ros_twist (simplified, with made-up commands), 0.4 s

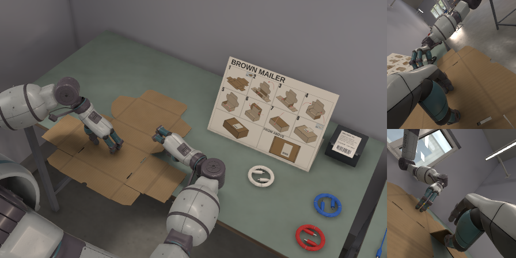R 720 -150 863, 33 73 -60, -1 64 77, 38, tips 21 29 153, 30 87 155, 6 87 154. L 627 47 824, 14 0 -99, -6 100 -1, 57, tips 21 -19 153, 30 -95 154, 6 -97 155. Base. Camera -149 -772 2053, 60 34 -72, 53 -85 3

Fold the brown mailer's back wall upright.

right_twist: {linear: {x: -0.008, y: 0.032, z: -0.003}, angular: {x: -0.46, y: 0.07, z: 0.12}}
right_gripper: {position: 0.031}
right_thumb: {thumb_x: 0.000, thumb_y: -0.004, thumb_z: 0.001}
right_index: {index_x: 0.000, index_y: -0.021, index_z: 0.000}
right_middle: {middle_x: 0.000, middle_y: -0.017, middle_z: 0.000}
left_twist: {linear: {x: -0.001, y: 0.001, z: 0.000}, angular: {x: 0.00, y: 0.00, z: 0.00}}
left_gripper: {position: 0.055}
left_thumb: {thumb_x: 0.001, thumb_y: -0.004, thumb_z: 0.000}
left_index: {index_x: 0.000, index_y: 0.000, index_z: 0.000}
left_middle: {middle_x: 0.000, middle_y: 0.000, middle_z: 0.000}
cmd_vel: {linear: {x: 0.000, y: 0.000}, angular: {z: 0.000}}
